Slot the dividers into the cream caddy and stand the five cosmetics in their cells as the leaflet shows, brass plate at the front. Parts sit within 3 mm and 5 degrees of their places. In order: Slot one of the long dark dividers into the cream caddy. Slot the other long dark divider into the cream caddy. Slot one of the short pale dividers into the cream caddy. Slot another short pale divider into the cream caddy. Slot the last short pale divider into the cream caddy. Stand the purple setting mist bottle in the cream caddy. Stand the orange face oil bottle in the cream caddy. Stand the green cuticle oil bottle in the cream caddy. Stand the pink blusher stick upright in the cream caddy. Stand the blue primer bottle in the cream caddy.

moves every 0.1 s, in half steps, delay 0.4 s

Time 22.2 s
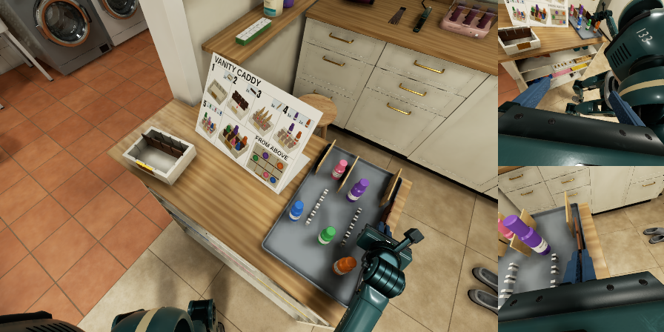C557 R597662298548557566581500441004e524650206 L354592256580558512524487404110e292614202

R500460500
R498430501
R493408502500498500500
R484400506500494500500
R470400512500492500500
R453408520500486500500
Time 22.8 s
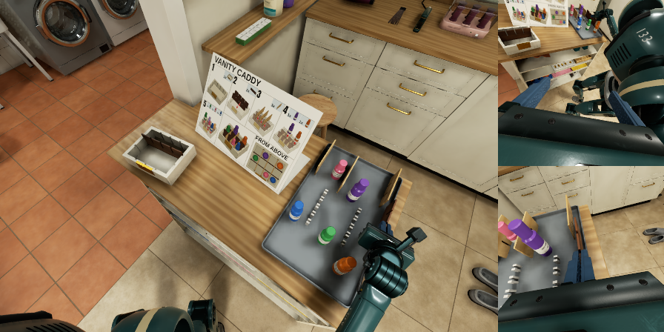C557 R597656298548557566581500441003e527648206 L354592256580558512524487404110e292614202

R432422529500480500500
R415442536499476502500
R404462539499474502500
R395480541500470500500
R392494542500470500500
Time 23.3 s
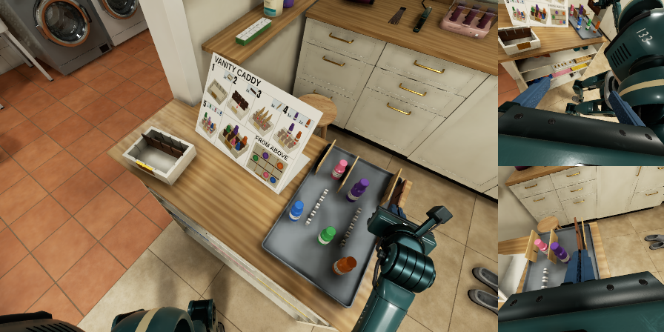C557 R589630302542557570586500448003e536641209 L354592256580558512524487404110e292614202

R392504542499470502500
R392508542499470502500
R392510542500470500500
R391508540500468500500
R391508540500468500500
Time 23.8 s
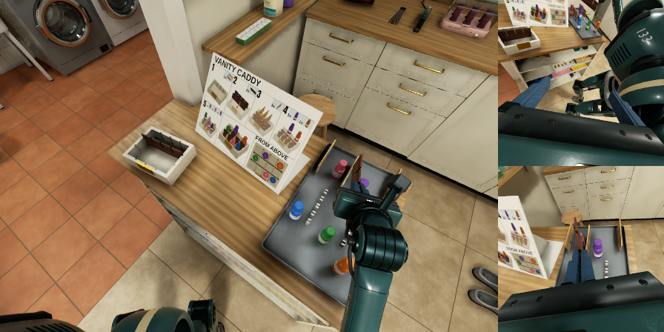C557 R561623313523558578596500472003e538639213 L354592256580558512524487404110e292614202

R391508540500470500500
R393508540499470502500e521476537
R394508539499470502500
R392508538500470500500
R391508540500468500500
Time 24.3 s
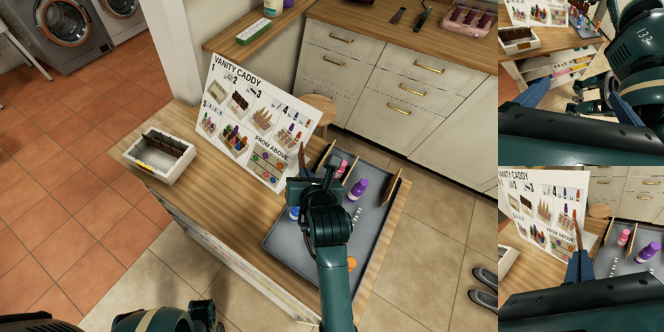C557 R531626324500559581600499500003e541637220 L354592256580558512524487404110e292614202

R391508540500468500500
R394508539499470502500
R394508537499470502500
R394508537502470501500
R394506539502470501500
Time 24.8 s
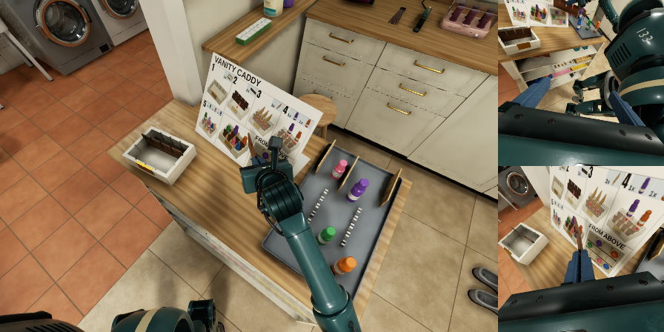C557 R501628335477560577596500529003e547627235 L354592256580558512524487404110e292614202

R391506540500470500500
R392506538500470500500
R392506536500470500500
R392508536500470500500
R392508538502470501500
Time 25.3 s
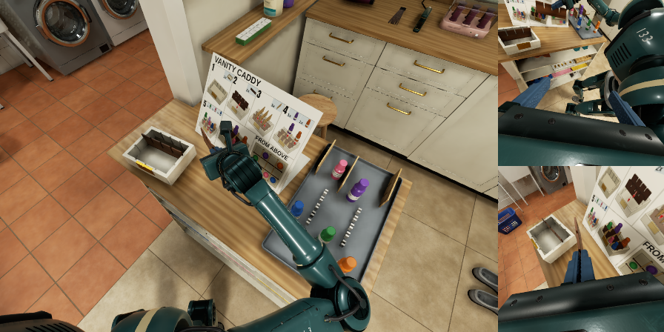C557 R472631345457560567584500554003e539628258 L354592256580558512524487404110e292614202

R394506539502470501500
R392506536500470500500
R401518532500472500500
R415538530500476500500
R440548522502484501500
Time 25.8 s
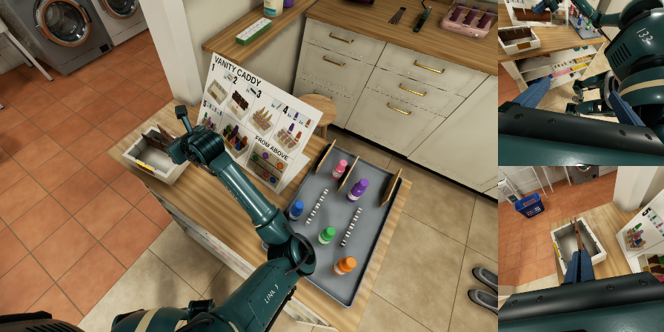C557 R443633355440560552566500575003e519633277 L354592256580558512524487404110e292614202

R470544510502492501500
R491532504e485516494
R498516501
hold
hold
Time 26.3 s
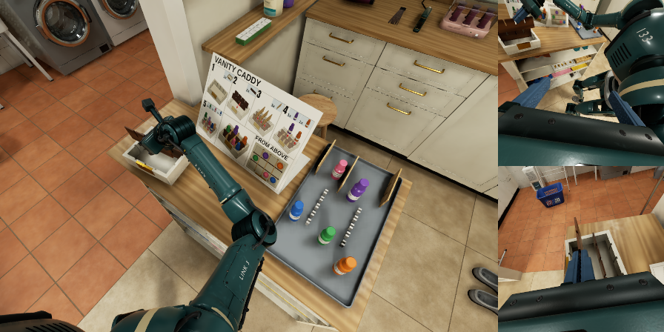C557 R421642362430561538548500588003e503634285 L354592256580558512524487404110e292614202

hold
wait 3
R501508498498500499500
R501516496
R501518498
R502516501
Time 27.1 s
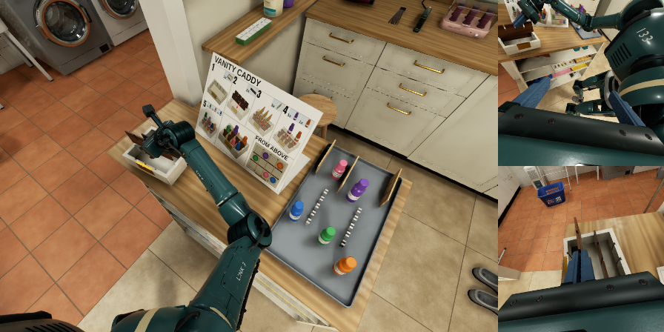C557 R421645362430561538548500588003e502635285 L354592256581558512524487404110e292614202

R500512500
R500508500
R498504501
R496502501
R498504501501502502500
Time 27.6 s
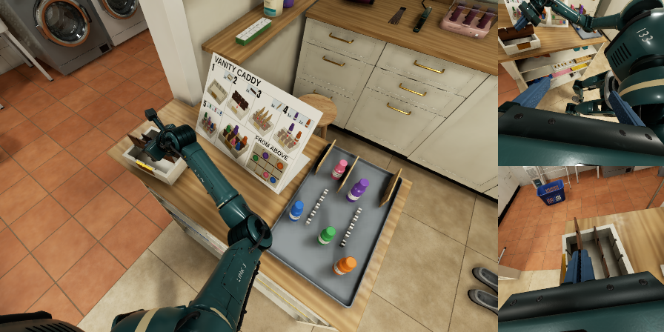C557 R421649362430561538548500588003e502637284 L354592256580558512524487404110e292614202

R502508501501502504500
R502516499503500505500
R502524499503500505500
R502534499
R502540499
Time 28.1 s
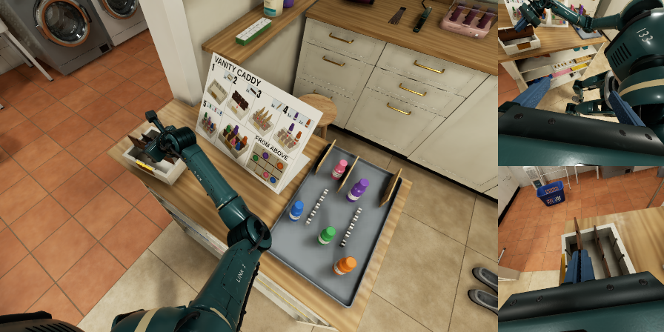C557 R420651362430560538548501587003e502638283 L354592256580558512524487404110e292614202

R500534500
R500522500
hold
R500502500
hold
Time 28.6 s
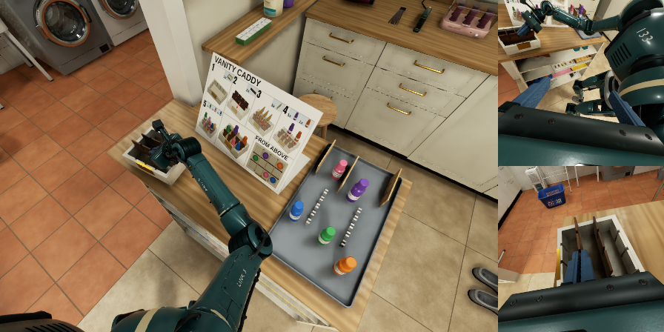C557 R421659362428558539548501588003e502641280 L354592256580558512524487404110e292614202

hold
R500500500500500500514
hold
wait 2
R500486500
R500462500
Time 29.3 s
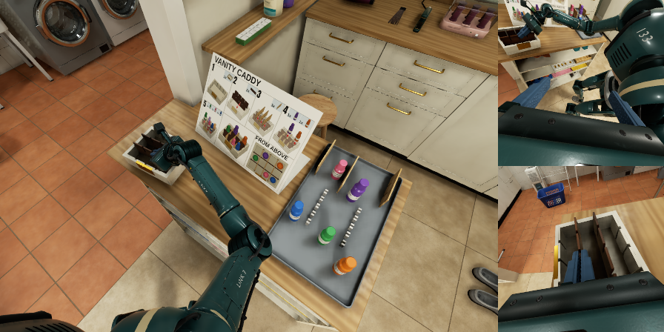C557 R421661362428558539548501588011e502642279 L354592256580558512524487404110e292614202

R509436498500502500500
R523418494500506500500
R545424488500512500500
R574448479498520499500
R595474473498526499500e569500455
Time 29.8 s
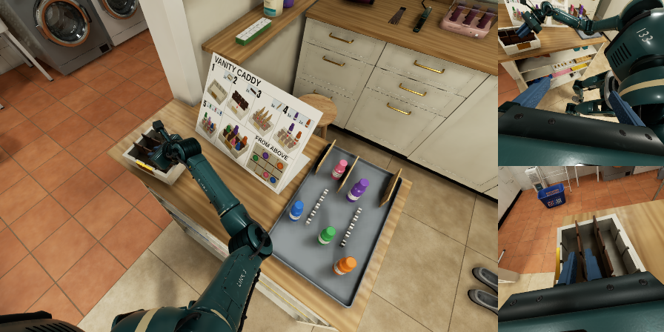C557 R421655362428558539548501587017e504639281 L354592256581558512524487404110e292614202

R604490471500528500500e572504443
R606500472500528500500e574498438
R606502472498528499500e570490435
R606502472498528499500
R608504472498530499500
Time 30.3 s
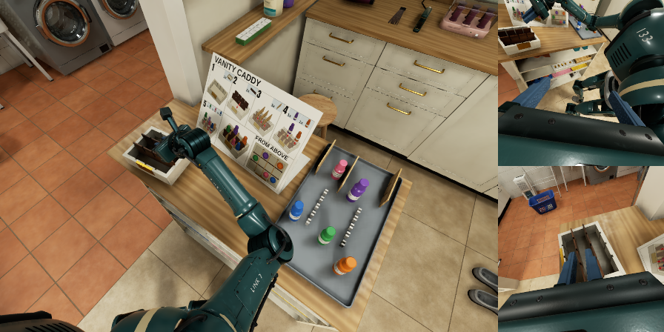C557 R439640356437558551563501578017e520637273 L354592256581558512524487404110e292614202

R608504472498530499500
R608502472500528500500
R608502472501528498500
R608502472499530498500
R609500475498530499500e529474427
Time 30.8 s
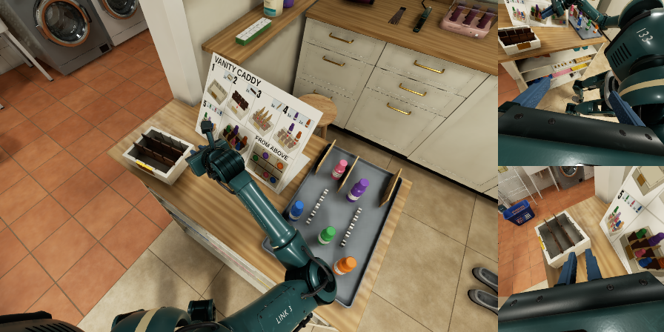C557 R469640348453559566582501557017e539631254 L354592256581558512524487404110e293614202

R610500477498528499500e511498430
R612504480498528499500e499516435
R613504482500528500500e492524442
R615504483498530499500
R617502483498530499500
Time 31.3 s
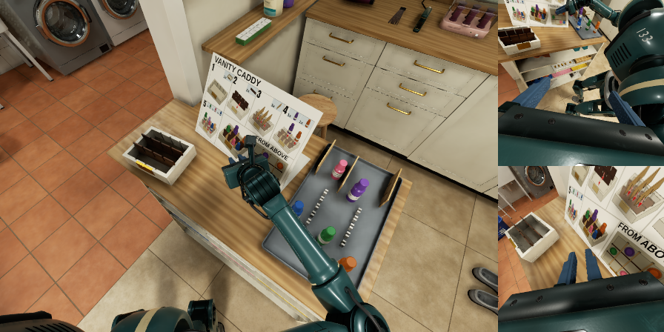C557 R498640341473559576594501534017e549623233 L354592256581558512524487404110e293614202

R616504485498528499500
R616504487498528499500
R613504488498528499500
R613504488501528498500e497500489
R615502489500528500500
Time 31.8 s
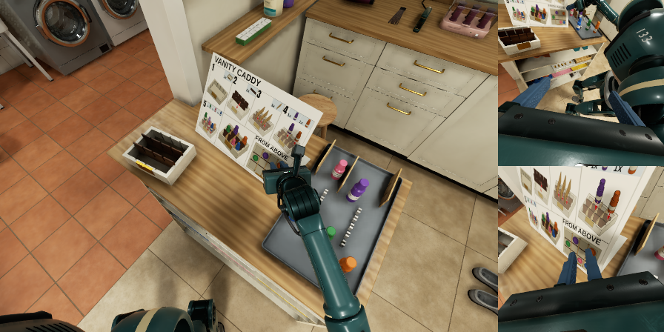C557 R528640336493560580600501508017e547628221 L354592256581558512524487404110e292614202

R615502491498528499500
R613502490498526499500
R611500490498526499500
R611500490500526500500
R613500490501528498500
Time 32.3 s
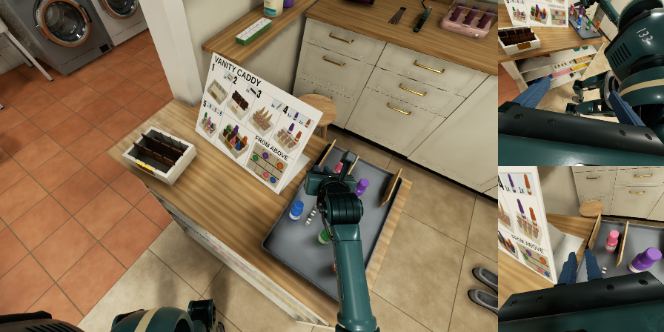C557 R560640333513561578598501483017e546629218 L354592256580558512524487404110e293614202

R613500490499528498500
R611500488498526499500
R603512489500524500500
R588532491500522500500
R562544495500516500500
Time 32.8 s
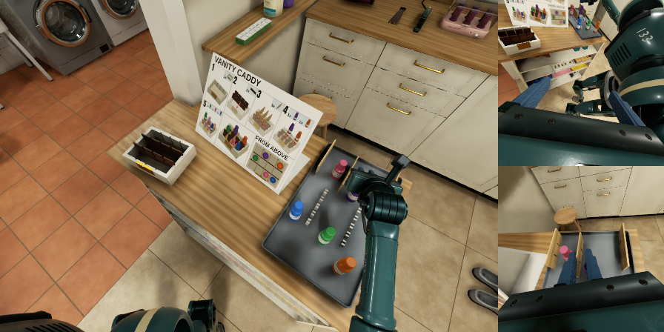C557 R590641330532561572591500459017e548626223 L354592256581558512524487404110e293614202

R530542496
R509530498501504498500e501500498
R502516501e501498498
hold
hold
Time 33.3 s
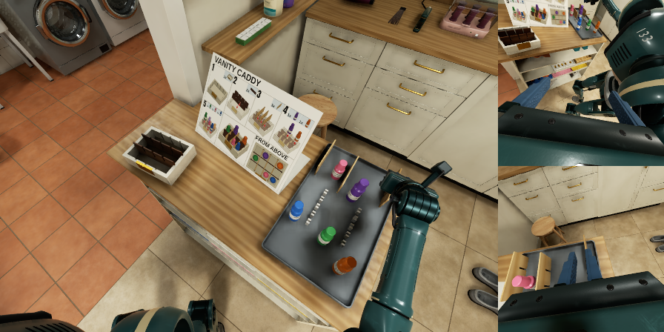C557 R614648328544562565582501443017e549623229 L354592256581558512524487404110e293614202

R498502499
hold
hold
hold
Re496510505
Re489524511
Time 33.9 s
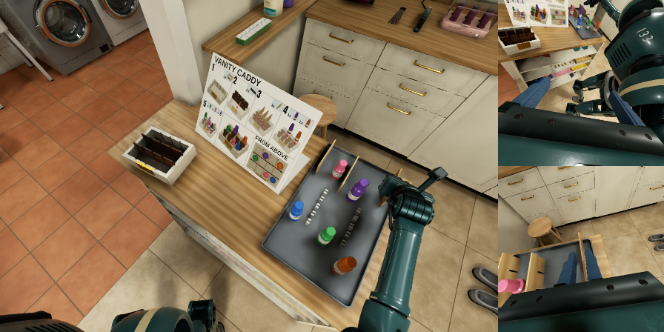C557 R614650328546561564581500442017e549623228 L354592256580558512524487404110e293614202

Re482534518
Re479534521
Re479532523
hold
Re495508509
hold
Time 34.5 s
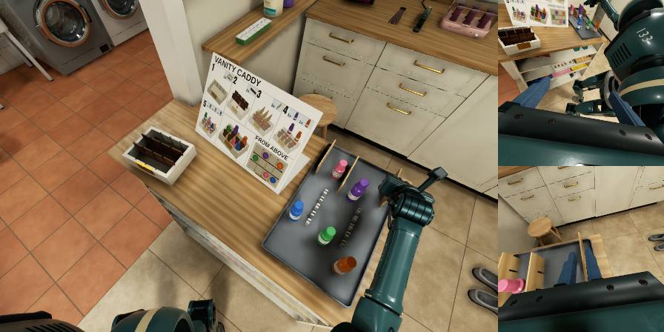C557 R614651328546562564581500442017e546629232 L354592256580558512524487404110e292614202

hold
R506512510
R511526520
R511532520
R508532515
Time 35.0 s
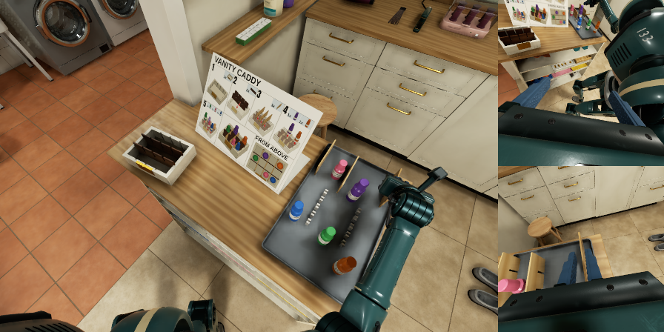C557 R614651328546562564581500442017e544632234 L354592256580558512524487404110e293614202

R507530510
R506524508
R503514505
R501506502
hold
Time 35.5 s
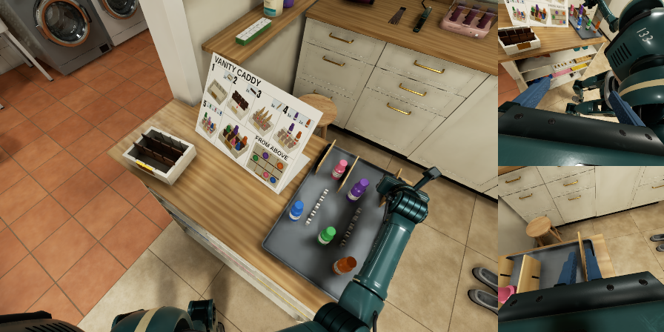C557 R616658332546561564581500442017e543631239 L354592256580558512524487404110e293614202

hold
hold
R500500500498500499483
hold
hold
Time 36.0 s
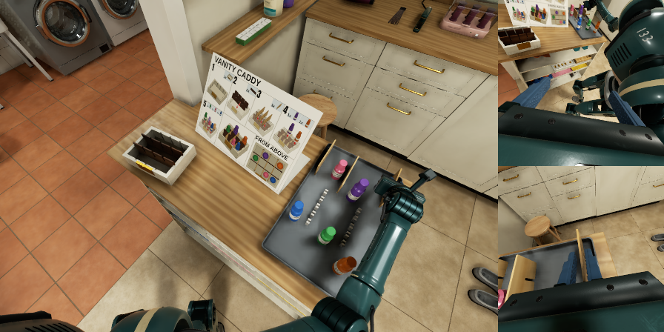C557 R617661333546561564581500442017e543631240 L354592256580558512524487404110e293614202

hold
hold
hold
R500486500
R500460500
R498430499
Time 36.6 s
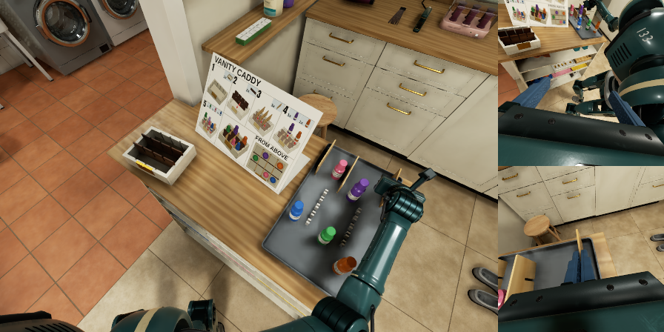C557 R617661333546562564581500442003e543631240 L354592256580558512524487404110e293614202

R492408500
R482398499e514478496
R467398499
R448406500
R429420501
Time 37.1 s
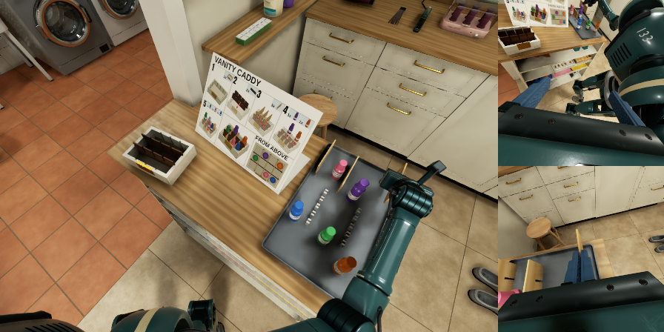C557 R616644333546562564581500442003e546627239 L354592256580558512524487404110e293614202

R413442500500498500500
R398464500
R392484501499498502500
R389498502
R387506501498496501500
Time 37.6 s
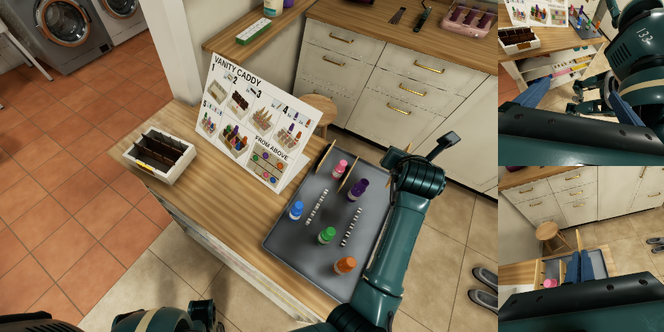C557 R600623332546561564582499442003e548625236 L354592256580558512524487404110e292614202

R386510499
R386512499
R387512501499498502500
R387510501
R387510501499496502500
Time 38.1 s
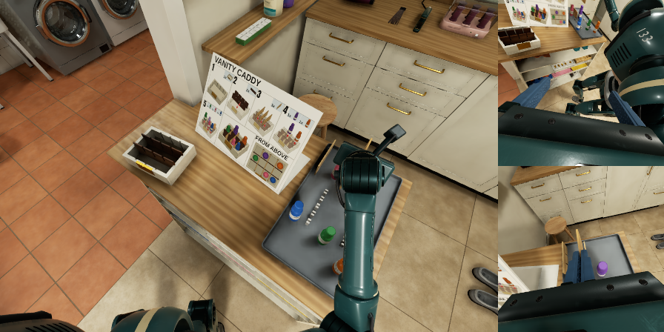C557 R567622332545562564583499444003e545630234 L354592256580558512524487404110e292614202

R387508501e516464525
R385508503499496502500e535422531
R389510502e527420545
R399512505497498503500
R402510510e472508577
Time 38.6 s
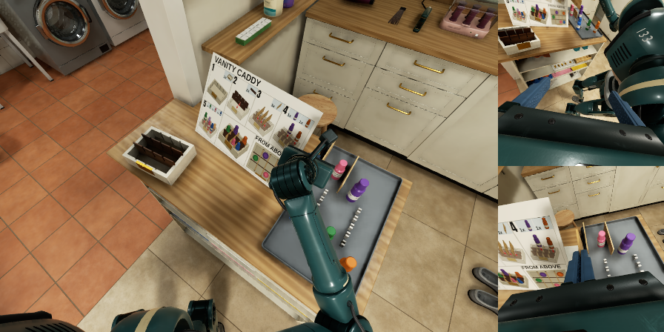C557 R536624332543562565583499445003e546627239 L354592256580558512524487404110e292614202

R396510516e454520591
R391508519499496502500e445516593
R389508525e439508593
R390510527500496500500e435498590
R391510532e432488587
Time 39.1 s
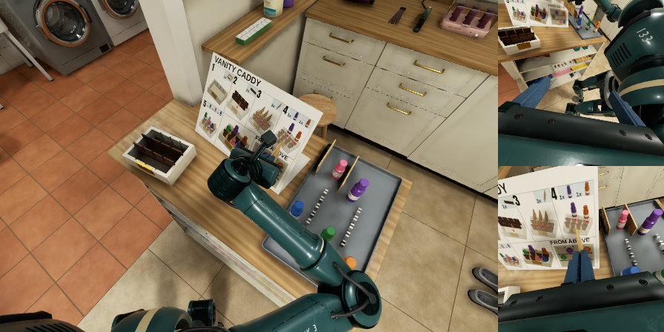C557 R511627334542563565584500446003e544620257 L354592256580558512524487404110e292614202

R395510535498496501500e430478580
R397508540e429470574
R399510542e425464568
R400510547500496500500e425458560
R399510548e425452554
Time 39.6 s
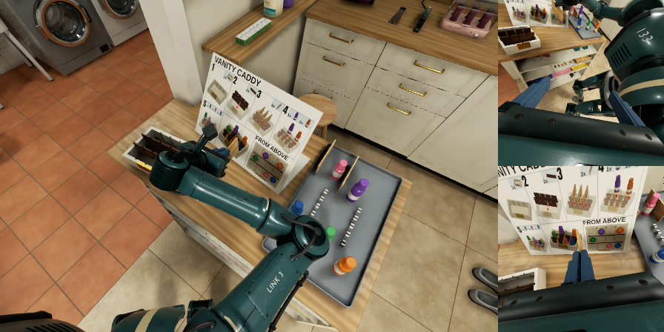C557 R478629343540564565585499448003e525619282 L354592256580558512524487404110e292614202

R401510549499496502500e418450548
R401512549e414448540
R401512549498496501500e408448532
R400512551e402446524
R399510550e399454513
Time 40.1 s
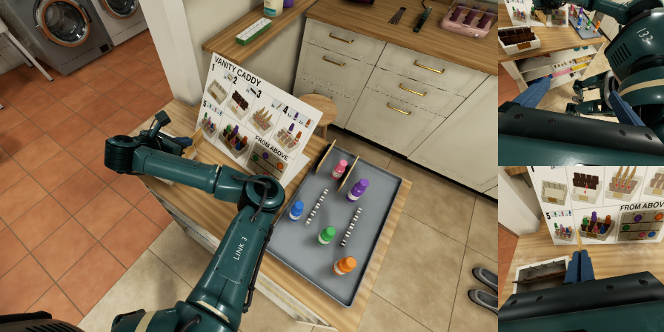C557 R451632356539564566586499450003e503607298 L354592256580558512524487404110e292614202

R401510549499496504500e391480505
R404514546e390498494
R418522539
R447530525
R476534510
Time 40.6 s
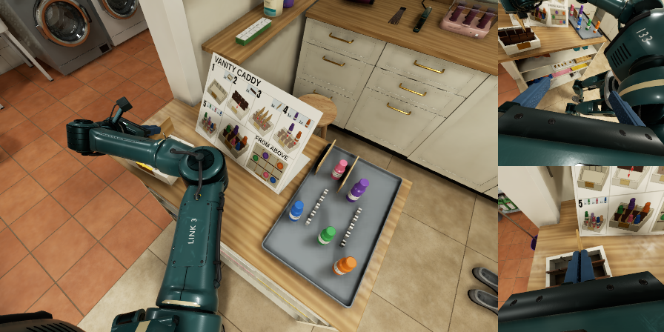C557 R424635370538565566587499451003e475595303 L354592256580558512524487404110e292614202

R493524502
R500512500
hold
R500502500
hold
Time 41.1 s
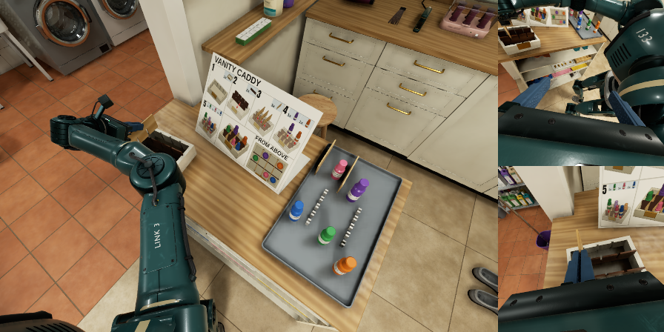C557 R415640375537565566588500452003e459598301 L354592256580558512524487404110e292614202

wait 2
R501502498
R501504498499500502500
R502510501
R502514501
R500520500
R500522500
